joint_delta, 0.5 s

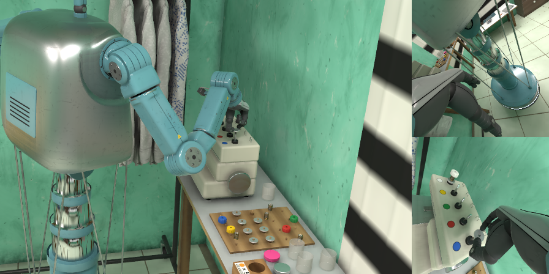R joints 18 29 -3 125 29 -95 12, 450 -280 1001, 1 0 -100, 99 14 1, 12, tips 17 28 107, 18 64 108, 7 45 63. L joints -32 75 -25 132 65 -38 -59, 128 262 828, -1 9 -100, 8 99 9, 96, tips 15 12 123, 21 -106 124, 4 -106 125. Torso joints 381. Base. Camera -889 -1500 1752, 64 65 -40, 73 -68 6

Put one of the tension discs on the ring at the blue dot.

R486498499494493518496488t500504497i501494497m500500501 B500500500
